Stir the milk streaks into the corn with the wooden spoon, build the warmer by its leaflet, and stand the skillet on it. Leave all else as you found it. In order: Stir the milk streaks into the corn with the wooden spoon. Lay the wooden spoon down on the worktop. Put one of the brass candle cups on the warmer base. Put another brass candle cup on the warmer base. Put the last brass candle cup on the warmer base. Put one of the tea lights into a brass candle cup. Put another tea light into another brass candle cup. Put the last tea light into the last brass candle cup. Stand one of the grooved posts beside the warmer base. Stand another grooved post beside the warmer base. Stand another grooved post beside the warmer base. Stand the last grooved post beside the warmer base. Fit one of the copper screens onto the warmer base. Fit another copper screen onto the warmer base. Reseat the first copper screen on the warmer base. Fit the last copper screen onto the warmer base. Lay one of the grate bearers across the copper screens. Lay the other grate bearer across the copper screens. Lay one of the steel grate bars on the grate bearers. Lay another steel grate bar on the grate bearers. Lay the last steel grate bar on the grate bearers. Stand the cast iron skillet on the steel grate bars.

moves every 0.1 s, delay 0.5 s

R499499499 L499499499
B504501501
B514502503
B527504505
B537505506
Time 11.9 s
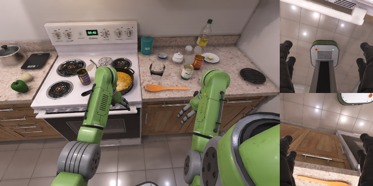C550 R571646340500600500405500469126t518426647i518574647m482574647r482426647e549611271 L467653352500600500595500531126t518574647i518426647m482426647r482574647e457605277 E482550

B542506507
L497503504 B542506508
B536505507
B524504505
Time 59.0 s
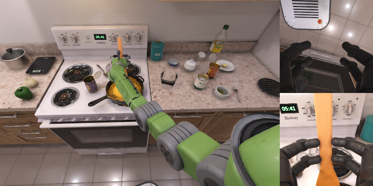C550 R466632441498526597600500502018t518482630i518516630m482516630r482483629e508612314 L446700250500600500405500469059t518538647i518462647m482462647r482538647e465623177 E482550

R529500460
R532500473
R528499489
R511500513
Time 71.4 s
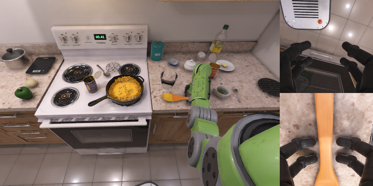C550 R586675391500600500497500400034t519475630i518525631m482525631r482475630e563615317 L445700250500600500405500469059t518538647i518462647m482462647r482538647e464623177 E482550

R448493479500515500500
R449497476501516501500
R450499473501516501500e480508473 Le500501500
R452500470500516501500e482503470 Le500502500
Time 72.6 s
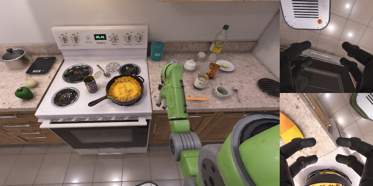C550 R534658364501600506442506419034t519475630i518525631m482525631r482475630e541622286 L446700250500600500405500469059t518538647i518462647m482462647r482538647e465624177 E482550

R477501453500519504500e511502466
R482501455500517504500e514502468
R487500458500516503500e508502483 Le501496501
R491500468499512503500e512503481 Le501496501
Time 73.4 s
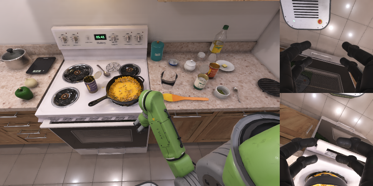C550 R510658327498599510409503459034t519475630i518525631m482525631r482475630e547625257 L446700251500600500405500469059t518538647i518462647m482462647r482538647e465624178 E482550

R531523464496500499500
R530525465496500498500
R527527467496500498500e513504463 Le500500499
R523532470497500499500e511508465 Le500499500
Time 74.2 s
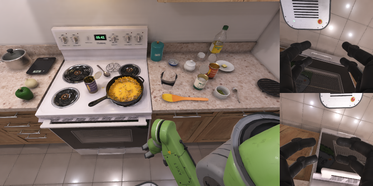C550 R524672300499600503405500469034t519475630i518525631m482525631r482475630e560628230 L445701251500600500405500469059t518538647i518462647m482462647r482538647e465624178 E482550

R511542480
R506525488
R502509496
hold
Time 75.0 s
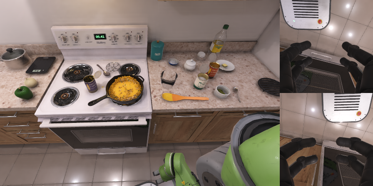C550 R536701281500600501405500469034t519475630i518525631m482525631r482475630e566624212 L445699251500600500405500469059t518538647i518462647m482462647r482538647e464622178 E482550

hold
hold
hold
E508499
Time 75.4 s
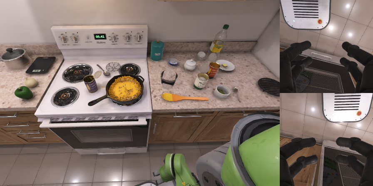C550 R536701281500600501405500469034t519475630i518525631m482525631r482475630e566624211 L446699251500600500405500469059t518538647i518462647m482462647r482538647e465622178 E482550

R500500501 E530498
E555496
E569495
E560496
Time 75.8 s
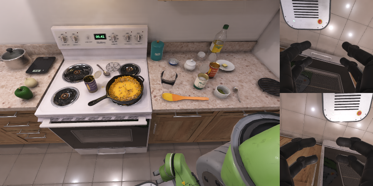C550 R536701282500600501405500469034t519475630i518525631m482525631r482475630e565624212 L446699251500600500405500469059t518538647i518462647m482462647r482538647e465622178 E482550

hold
hold
hold
hold
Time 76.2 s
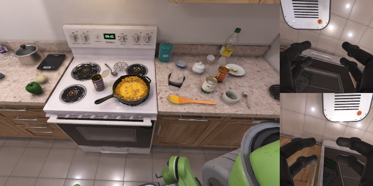C549 R543701276500600501402500483034t519475630i518525631m482525631r482475630e561624203 L449699258500600500401500483059t518538647i518462647m482462647r482538647e457622184 E490549

hold
hold
hold
B501500501
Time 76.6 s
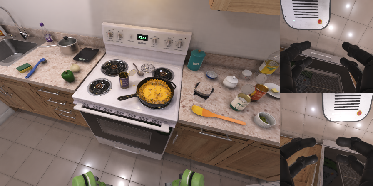C548 R549701269500600501400500499034t519475630i518525631m482525631r482475630e556625193 L454700267500600500400500499059t518538647i518462647m482462647r482538647e450622191 E500549

B501500505
B502501511
B504502518
B506502525
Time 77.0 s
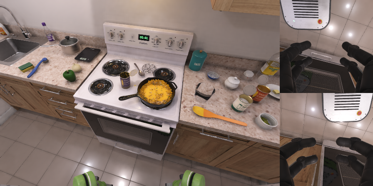C548 R549701269500600501400500499034t519475630i518525631m482525631r482475630e556625193 L454700267500600500400500500059t518538647i518462647m482462647r482538647e450622192 E500549

B507502531
B508503537
B509504542
B510505548
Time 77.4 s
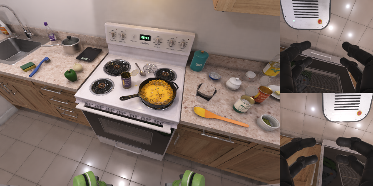C548 R549701269500600501400500499034t519475630i518525631m482525631r482475630e555625194 L453700267500600500400500500059t518538647i518462647m482462647r482538647e449622192 E500549

B511505553
B512505558
B513505563
B514506567
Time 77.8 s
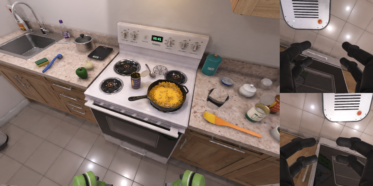C548 R549701269500600501400500499034t519475630i518525631m482525631r482475630e556625194 L454700267500600500400500500059t518538647i518462647m482462647r482538647e450622191 E500549

B515507570
B516507574
B516507577
R499500501 B517508580
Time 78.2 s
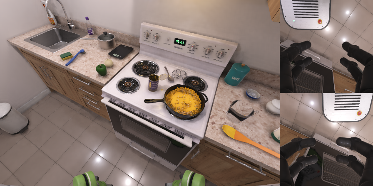C548 R549701269500600501400500499034t519475630i518525631m482525631r482475630e556625195 L454700267500600500400500500059t518538647i518462647m482462647r482538647e450622191 E500549

B517508582
B517508584
B517508584
B518508585
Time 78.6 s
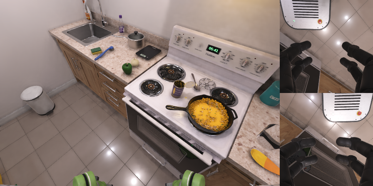C548 R549701269500600501400500499034t519475630i518525631m482525631r482475630e556625195 L454700267500600500400500500059t518538647i518462647m482462647r482538647e450622191 E500549

B518508585
B518508585
B518508584
B517508583
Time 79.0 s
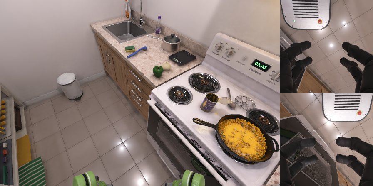C548 R549701268500600501400500499034t519475630i518525631m482525631r482475630e556625196 L454700267500600500400500500059t518538647i518462647m482462647r482538647e450622191 E500549

B517508581
B516507579
B516507576
B515507573
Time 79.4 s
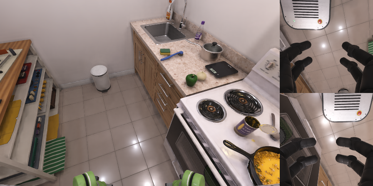C548 R549701269500600501400500499034t519475630i518525631m482525631r482475630e556625196 L454700267500600500400500500059t518538647i518462647m482462647r482538647e450622191 E500549

B515507569
B514506565
B513505561
B512505557
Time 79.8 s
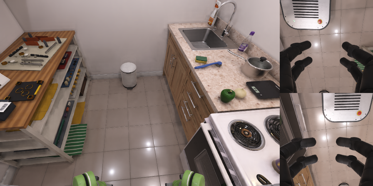C548 R549701268500600501400500499034t519475630i518525631m482525631r482475630e556625195 L454700267500600500400500500059t518538647i518462647m482462647r482538647e450622191 E500549

B511505551
B509504545
B508503540
B507503534
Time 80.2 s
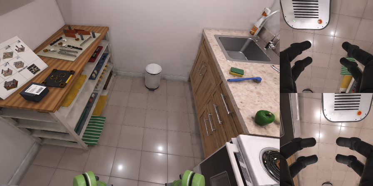C548 R549701268500600501400500499034t519475630i518525631m482525631r482475630e556625195 L454700267500600500400500500059t518538647i518462647m482462647r482538647e450622191 E500549

B506503529
B505502522
B504501515
B502500509
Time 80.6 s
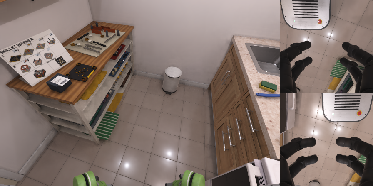C548 R549701268500600501400500499034t519475630i518525631m482525631r482475630e556625194 L454700267500600500400500500059t518538647i518462647m482462647r482538647e450622191 E500549

hold
hold
hold
hold
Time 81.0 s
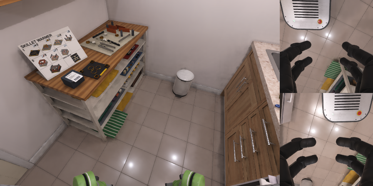C548 R549701268500600501400500499034t519475630i518525631m482525631r482475630e556625193 L454700267500600500400500500059t518538647i518462647m482462647r482538647e450622191 E500549

hold
hold
B503498504
B509493513
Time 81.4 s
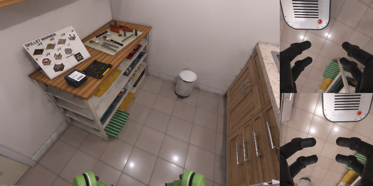C548 R549701269500600501400500499034t519475630i518525631m482525631r482475630e556625193 L454700267500600500400500500059t518538647i518462647m482462647r482538647e449622192 E500549

B518488525
B527482536
B535477547
B542473556
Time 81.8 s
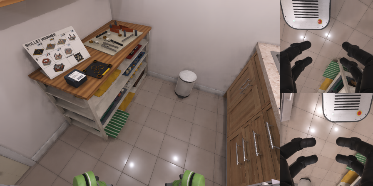C548 R549701269500600501400500499034t519475630i518525631m482525631r482475630e556625194 L454700267500600500400500500059t518538647i518462647m482462647r482538647e450622192 E500549

B548469563
B553467569
B556466574
B558465576
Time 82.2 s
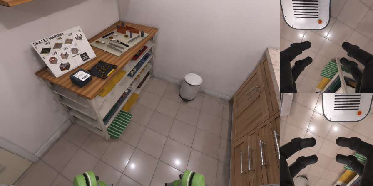C548 R550701270501600501400501499034t519475630i518525631m482525631r482475630e559625199 L454700268500600501400500500059t518538647i518462647m482462647r482538647e453623195 E500549

B558464577
B556465574
B553467571
B549469566
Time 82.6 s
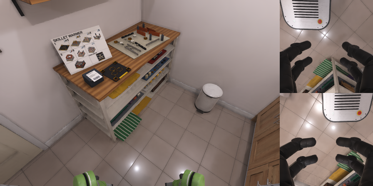C548 R549701269500600501400500499034t519475630i518525631m482525631r482475630e558625198 L453700267500600500400500500059t518538647i518462647m482462647r482538647e452622194 E500549

B544472559
B537476550
B530481540
B521486529
